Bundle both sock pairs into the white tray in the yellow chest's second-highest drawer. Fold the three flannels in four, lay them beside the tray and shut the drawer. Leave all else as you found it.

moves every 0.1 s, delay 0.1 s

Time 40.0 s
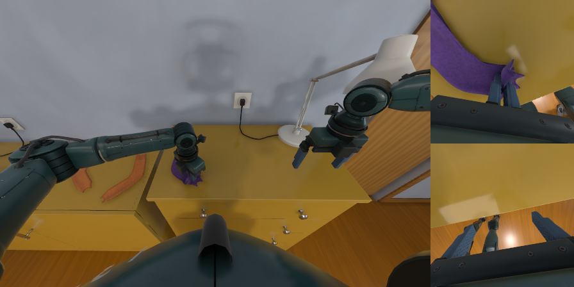C543 R575588317500600500600500501110e620502265 L479622329499600501574501432006e409562299 E500543

L500503499
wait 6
L500504499
hold
L500503499
hold
hold
hold
hold
L500504499
hold
L500503499
hold
hold
hold
L500504499
hold
L500503499
hold
hold
hold
L500504499
hold
L500503499
hold
hold
hold
L500504499
hold
L500503499
hold
hold
hold
L500504499
hold
L500503499
hold
hold
hold
L500504499
hold
L500503499
hold
hold
L500504499
hold
hold
hold
L498496502499503500500
L495488504499506499500
L494483506500507499500
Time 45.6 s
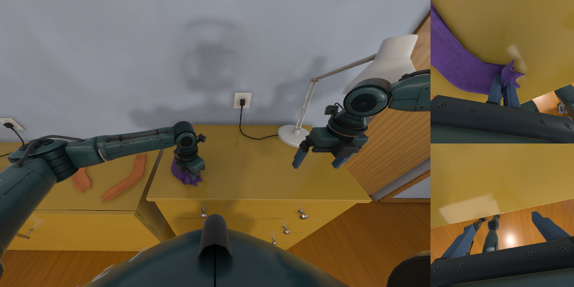C543 R575588317500600500600500501110e619502265 L478621329499600500572500430006e409562299 E500543

L494482506500507500500
L494482507500507500500
L493483509499507500500
L492486512499509500500
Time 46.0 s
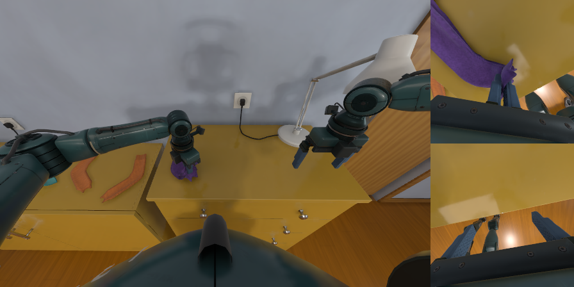C543 R575588317500600500600500501110e619502265 L475612333500600500563500422006e407557299 E500543

L491487514500511500500
L490489516500513500500
L490490518500513500500
L490492519500512500500
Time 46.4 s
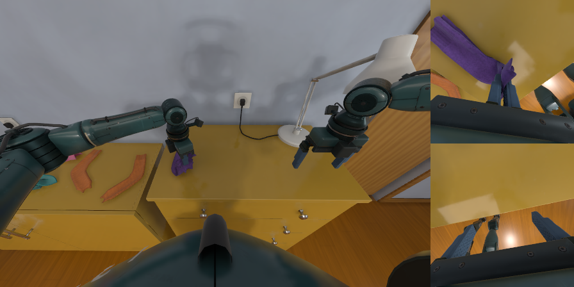C543 R575588317500600500600500501110e620502265 L471607339500600499548499412006e406554300 E500543

L491495519501512500500
L493499519501513500500
L494502520500513500500
L494506520500513500500
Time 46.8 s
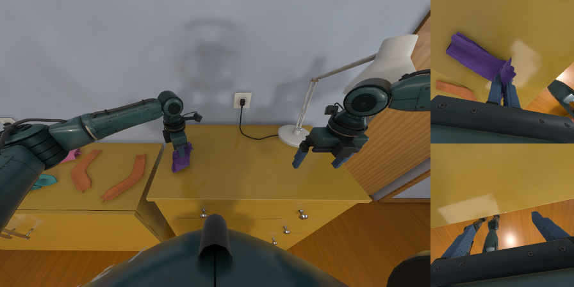C543 R575588317500600500600500501110e620502265 L468606346500600499533499406006e407552301 E500543

L495508520500512500500
L496510519500512500500
L497511519501512500500e510499505
L497513517501511500500
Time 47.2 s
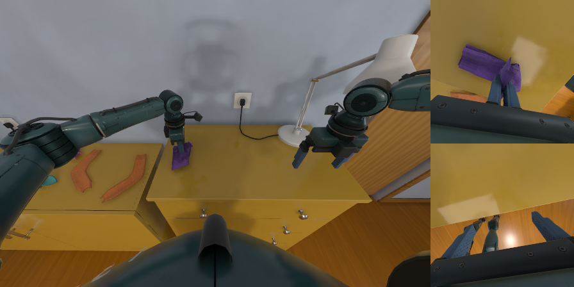C543 R575588317500600500600500501110e620502264 L466610355500600499516499401006e411553302 E500543

L497514516501509500500
L498517513500507500500
L499517512500506500500
L500511507501504500500
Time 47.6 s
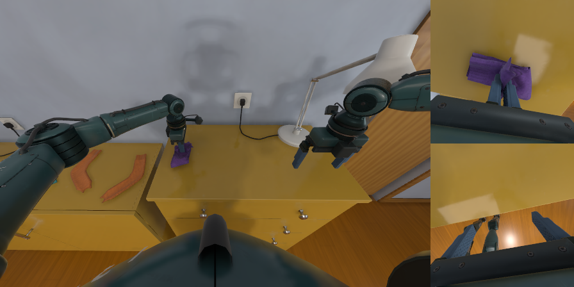C543 R575588317500600500600500501110e620502265 L465616361500600499503499400006e415554304 E500543

hold
hold
hold
L500500501500500500511
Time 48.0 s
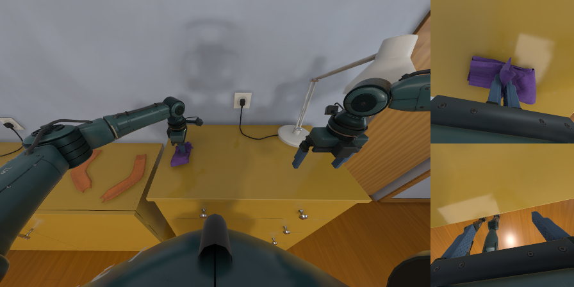C543 R575588317500600500600500501110e620502265 L465618362500600500501500400006e417556304 E500543

hold
L500500500
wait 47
L500499500500500500517
L500498500
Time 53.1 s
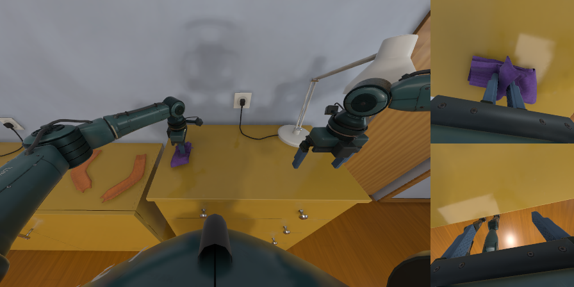C543 R575588317500600500600500501110e620502265 L465618362500600500501500400017e417555304 E500543

L500495500
L500490501
L500485501
L500482497
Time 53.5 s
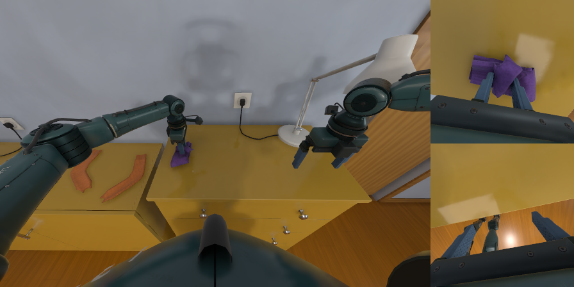C543 R575588317500600500600500501110e620502264 L465616363500600500501500400034e417555304 E500543

L500481491500500500518
L499485480500498500500
L500491471500496500500
L500501462500494500500e477500489
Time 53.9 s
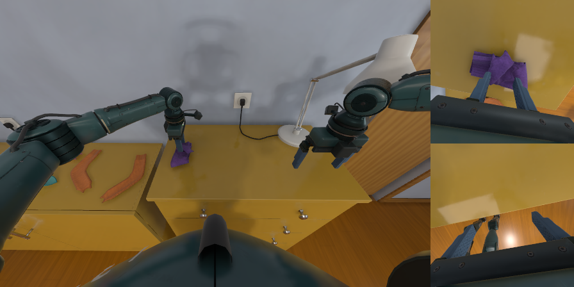C543 R575588317500600500600500501110e619502264 L465608357500600500503500400052e410552302 E500543

L500508460499494500500
L500508473499496500500
hold
hold
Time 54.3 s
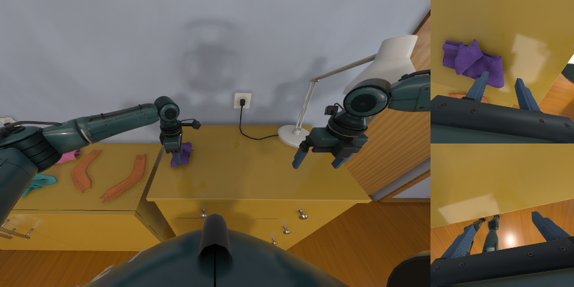C543 R575588317500600500600500501110e620502265 L465610344500600500509500400052e404553299 E500543

hold
hold
hold
L498509502500499500497
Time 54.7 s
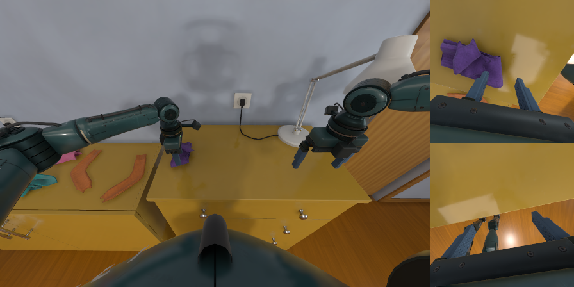C543 R575588317500600500600500501110e620502265 L465610344500600500510500400052e404553299 E500543

L497518505500497500500
L497523506500497500497
L497521506500497500500
L498513503
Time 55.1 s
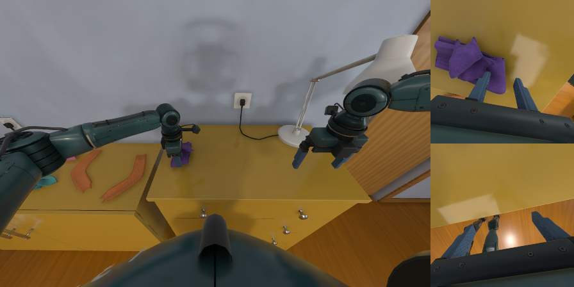C543 R575588317500600500600500501110e620502265 L464618346500600500513500401046e405556299 E500543

hold
hold
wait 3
L500502500
L500503500
